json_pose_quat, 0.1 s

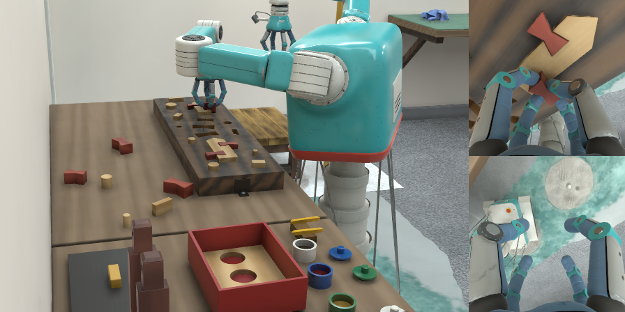R 341 -382 181, -1 -1 -100, -79 -61 2, 60, tips 0 -36 123, 36 0 123, 0 37 123, -37 0 124. L 458 -59 74, -4 4 -100, 58 -82 -6, 5, tips 0 7 122, 21 0 121, 0 -11 122, -21 0 122. Base. Camera -214 1623 599, 31 -88 -36, -94 -34 3
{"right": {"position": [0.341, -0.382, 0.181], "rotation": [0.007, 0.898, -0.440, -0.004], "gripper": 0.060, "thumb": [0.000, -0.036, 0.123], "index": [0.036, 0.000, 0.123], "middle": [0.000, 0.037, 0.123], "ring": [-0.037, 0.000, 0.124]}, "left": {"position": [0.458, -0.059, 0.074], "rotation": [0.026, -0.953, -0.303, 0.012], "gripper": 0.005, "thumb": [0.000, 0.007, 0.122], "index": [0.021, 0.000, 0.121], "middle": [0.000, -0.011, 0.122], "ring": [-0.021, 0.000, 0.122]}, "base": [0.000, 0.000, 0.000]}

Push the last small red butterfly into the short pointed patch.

{"right": {"position": [0.342, -0.382, 0.181], "thumb": [0.000, -0.037, 0.123], "index": [0.037, 0.000, 0.124], "ring": [-0.037, 0.000, 0.123]}, "left": {"position": [0.459, -0.060, 0.068], "rotation": [0.009, -0.953, -0.303, 0.006], "gripper": 0.000, "thumb": [0.000, -0.021, 0.099], "index": [-0.019, 0.002, 0.090], "middle": [0.000, 0.028, 0.083], "ring": [0.021, 0.002, 0.085]}}
